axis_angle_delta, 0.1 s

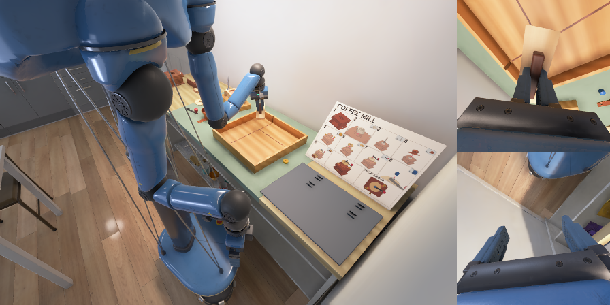R 269 -283 101, 0 0 -100, 0 100 0, 94. L 310 506 147, 13 11 -99, -99 -1 -13, 16. Base. Camera 313 -565 753, -14 73 -67, 99 15 -4

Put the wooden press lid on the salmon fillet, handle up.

right position: 0.0 0.0 0.0
left position: -2.5 4.9 -0.1; rotation: -0.07 0.11 0.99 5.5; gripper: 0.0
base: 0.0 0.0 0.0
